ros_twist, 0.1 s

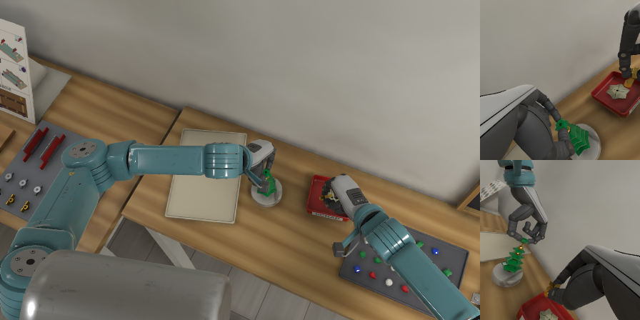R 490 -93 1021, 11 41 -91, 75 56 34, 0, tips 15 38 124, 16 55 125, 6 45 62. L 484 59 1014, -8 -18 -98, -100 -2 8, 7, tips 18 -31 106, 18 -61 108, 7 -44 66. Base. Camera 68 -161 2038, 37 25 -89, 45 -89 -7

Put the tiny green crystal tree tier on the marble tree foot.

right_twist: {linear: {x: 0.000, y: 0.000, z: 0.000}, angular: {x: 0.00, y: 0.00, z: 0.00}}
right_gripper: {position: 0.001}
right_thumb: {thumb_x: 0.000, thumb_y: 0.000, thumb_z: 0.000}
right_index: {index_x: 0.000, index_y: 0.000, index_z: 0.000}
right_middle: {middle_x: 0.000, middle_y: 0.000, middle_z: 0.000}
left_twist: {linear: {x: 0.000, y: 0.002, z: -0.036}, angular: {x: 0.00, y: 0.00, z: 0.00}}
left_gripper: {position: 0.005}
left_thumb: {thumb_x: 0.000, thumb_y: 0.000, thumb_z: 0.000}
left_index: {index_x: 0.000, index_y: 0.000, index_z: 0.000}
left_middle: {middle_x: 0.000, middle_y: 0.000, middle_z: 0.000}
cmd_vel: {linear: {x: 0.000, y: 0.000}, angular: {z: 0.00}}
